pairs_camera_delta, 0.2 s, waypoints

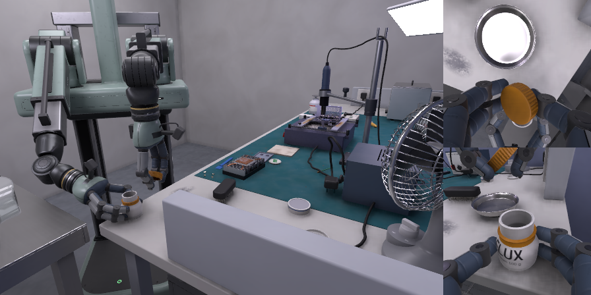R -227 145 677, 92 35 -17, -28 31 -91, 39, tips 0 -29 145, 12 27 146, -12 29 146. L -159 75 647, 3 94 35, -21 35 -91, 20, tips 0 19 145, 12 -18 147, -12 -18 146. Camera 1174, -2 -95 -32

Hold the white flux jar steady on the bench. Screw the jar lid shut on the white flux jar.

R: position x=+0 y=+0 z=+0 grip=-15 thumb thumb_x=+0 thumb_y=+36 thumb_z=-17 index index_x=+0 index_y=-28 index_z=-10 middle middle_x=+0 middle_y=-31 middle_z=-11 | L: position x=+46 y=+4 z=-6 rotation rx=-0.7 ry=+0.0 rz=+0.0 grip=+1 thumb thumb_x=+0 thumb_y=+0 thumb_z=+0 index index_x=+0 index_y=+0 index_z=+0 middle middle_x=+0 middle_y=+0 middle_z=+0
